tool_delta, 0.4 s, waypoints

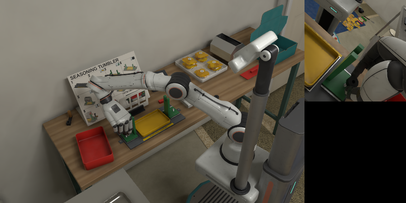R -220 1155 1090, 0 100 0, 71 0 -70, 11, tips 22 44 177, 22 89 178, 10 64 89, -14 60 80, -31 59 73. Base. Camera 1218, -4 66 75, 100 7 0

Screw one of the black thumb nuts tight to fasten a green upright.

R503500508500500501489t502513497i502488497m500500500r500500500l501500500 B500500500
